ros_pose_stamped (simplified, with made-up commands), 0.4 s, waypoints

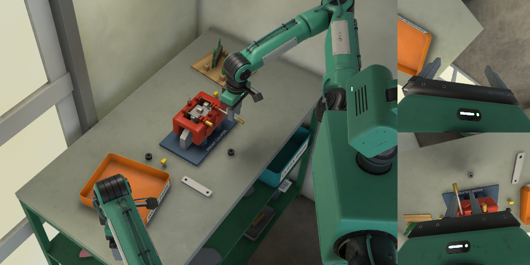R 358 -464 169, 1 -1 -100, 53 85 0, 29. L 653 46 202, 0 0 -100, 0 100 0, 110. Base. Camera 403 741 1415, 4 -67 -74, -100 -6 0
right_pose: {position: {x: 0.3576, y: -0.4637, z: 0.1686}, orientation: {x: 0.278, y: 0.961, z: -0.002, w: 0.004}}
right_gripper: {position: 0.0285}
left_pose: {position: {x: 0.6526, y: 0.0459, z: 0.2022}, orientation: {x: 0.001, y: -1.000, z: -0.001, w: 0.001}}
left_gripper: {position: 0.1100}
base: {forward: 0.0000, left: 0.0000, turn_left: 0.000}

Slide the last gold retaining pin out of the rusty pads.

right_pose: {position: {x: 0.4357, y: -0.4458, z: 0.1590}, orientation: {x: 0.278, y: 0.961, z: -0.002, w: 0.004}}
left_pose: {position: {x: 0.6532, y: 0.0455, z: 0.2017}, orientation: {x: 0.001, y: -1.000, z: -0.001, w: 0.001}}
